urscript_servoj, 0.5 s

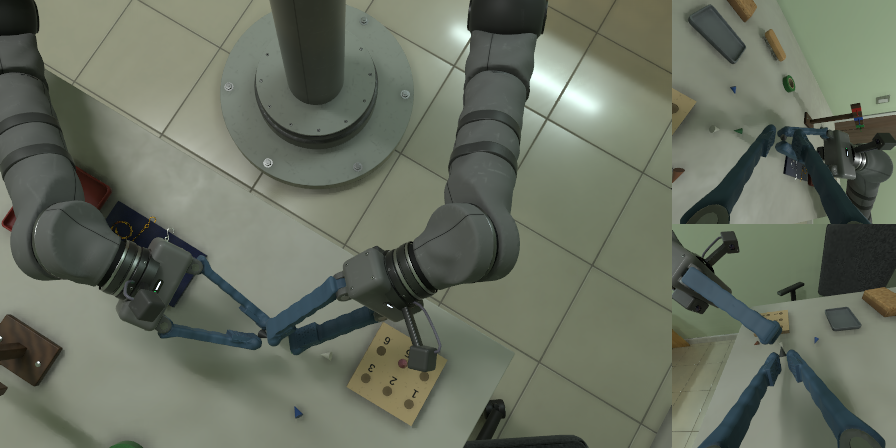R joints 27 26 -25 92 -127 67 -60, 630 -84 875, 44 75 -49, 86 -50 0, 10. L joints 30 5 -18 86 -143 81 -12, 638 -39 904, 34 -82 -46, -33 -56 76, 26. Camera 619 23 1645, -15 0 -99, 6 100 0
servoj([0.4679, 0.4555, -0.4358, 1.6131, -2.2092, 1.1648, -1.0435]) # right
rq_move(234) # right
servoj([0.5275, 0.0873, -0.3179, 1.5002, -2.5036, 1.4110, -0.2010]) # left
rq_move(201) # left

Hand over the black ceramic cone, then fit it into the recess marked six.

servoj([0.4677, 0.4554, -0.4355, 1.6129, -2.2083, 1.1647, -1.0445]) # right
rq_move(238) # right
servoj([0.5371, 0.0421, -0.3399, 1.4453, -2.5266, 1.3546, -0.1985]) # left
rq_move(228) # left
